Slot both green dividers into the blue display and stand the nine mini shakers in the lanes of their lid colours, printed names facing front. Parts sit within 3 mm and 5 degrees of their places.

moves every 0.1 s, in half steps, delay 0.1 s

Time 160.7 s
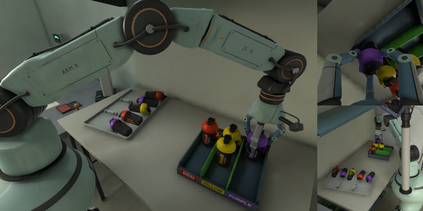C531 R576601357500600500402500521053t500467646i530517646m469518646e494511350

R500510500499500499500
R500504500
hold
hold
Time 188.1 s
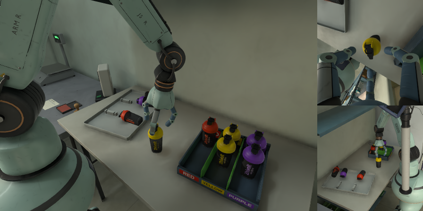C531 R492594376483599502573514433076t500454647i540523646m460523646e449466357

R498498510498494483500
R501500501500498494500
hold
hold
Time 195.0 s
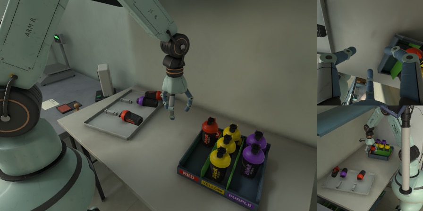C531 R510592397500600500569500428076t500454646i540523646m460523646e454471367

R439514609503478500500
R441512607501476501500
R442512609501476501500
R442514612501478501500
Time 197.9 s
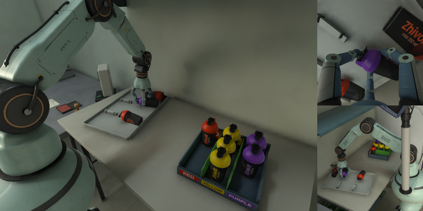C531 R470619468490599503595511470055t500466646i532518646m469518646e447499408

R510448491494492500500
R517436474487478501500i486493496m514493496
R525442453476460503500
R533456435464442505500
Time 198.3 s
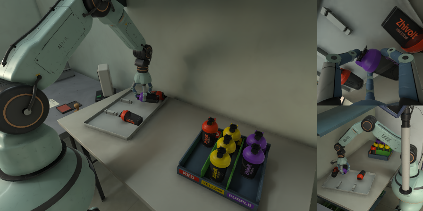C531 R472610465490599498597509478055t500466646i532518646m469518646e446494406

R538468420454430509500
R541474412448426514500
R542478409445426517500
R540482407445428523500
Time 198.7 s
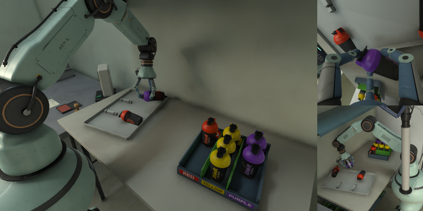C531 R480602447493593464596516522055t500466646i532518646m469518646e449497406

R542486406442430528500
R542490406439434531500
R542494403436436533500
R541498402436442536500
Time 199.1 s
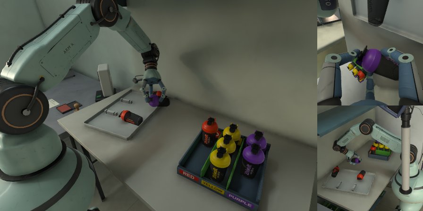C531 R489598426505570429569549553055t500466646i532518646m469518646e451503409

R541502402433446539500
R542506400430450542500
R542510397428456540500
R539514406433464536500
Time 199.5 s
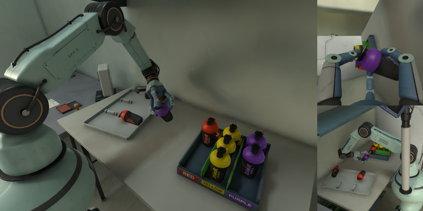C531 R499596404524533409528587539055t500466646i532518646m469518646e455511412

R533520417440470532500
R520534444459480523500
R510542469478490512500i485494496
R503538489490496504500
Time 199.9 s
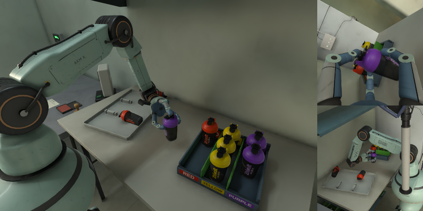C531 R506600387539502408502600503055t500466646i532518646m469518646e460521412

R502526496
R500514500
hold
R500502500m515495496
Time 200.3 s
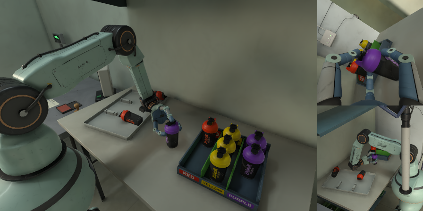C531 R507606386541498409500600498055t500465646i532518646m469517646e462527413

hold
Rt500508498i489495497m511496497
Rt500503499i496498499m504499499
R499502501t500499500i501501500m499500500
R498502504t500497500i503502500m497502500
R497500508503500500500t500495500i504503500m496503500
R489498526507504496500t500490500i508505500m492506500
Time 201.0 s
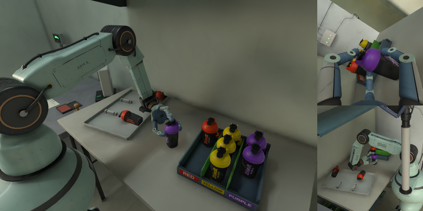C531 R507606386541499409500600499061t500462647i534519646m466518646e462528413

R482494543513510488500t500491500i506503500m494504500
R484488542528518475500t500495500
R492482526542528463500t500499500m499501500
R498478513551538452500
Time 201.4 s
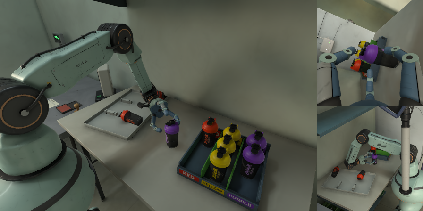C531 R503604394532509406515598514076t500453646i540523646m460522646e459526415

R504478502552546448500
R504476496550550445500
R506478495547554444500
R505480493544556444500
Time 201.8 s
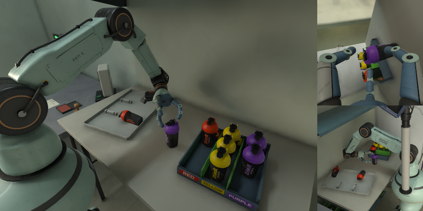C531 R503600394509537407559573535076t500454647i540523646m460522646e462514408

R506482492540560445500
R506484492535564447500
R505486490531566448500
R506486489528568448500
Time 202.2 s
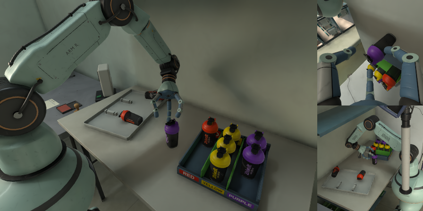C531 R504597393490562423594532514076t500454647i540523646m460522646e465501397

R505486488528570451500
R505488488525572453500
R506488486524574455500
R506490486522576459500
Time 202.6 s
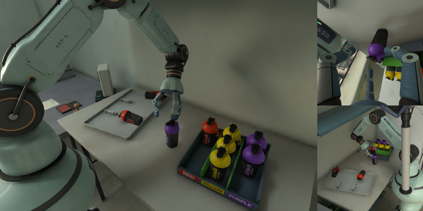C531 R505595391481581445594498465076t500454647i540523646m460523646e465490386

R505490485521578460500
R505492485520580463500
R504494483520580463500
R504496483520580466500
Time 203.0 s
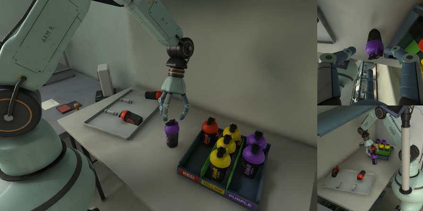C531 R506594388482594471554485417076t500454647i540523646m460523646e461480374

R504496483520582468500
R507496483520578474500
R505496485520572477500
R503498489514554482500
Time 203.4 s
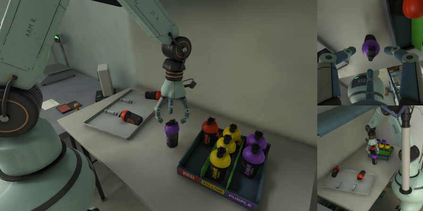C531 R507593385493600493495493400076t500454647i540523646m460523646e456472365

R500498492509536489500
R500500497505518493500
hold
hold
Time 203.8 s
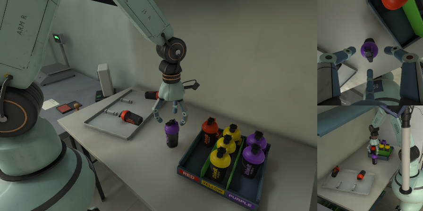C531 R508593384501600500471500404076t500454647i540523646m460523646e452468361

R497520503t500505500i496498500m504498500
R496540504
R498548504499500501500t500505500i496498500m504498500
R500546503t500505500i496498500m504498500
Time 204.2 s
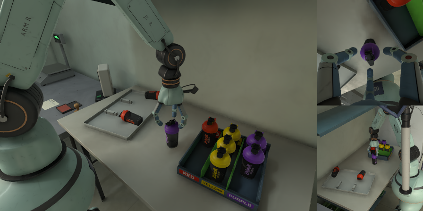C531 R507599385500600500472500404069t500458647i537521646m463521646e454470362

R499538501t500505500i496498500m504498500
R499530501t500505500i496498500m504498500
R500518500t500505500i496498500m504498500
Rt500505500i496498500m504498500
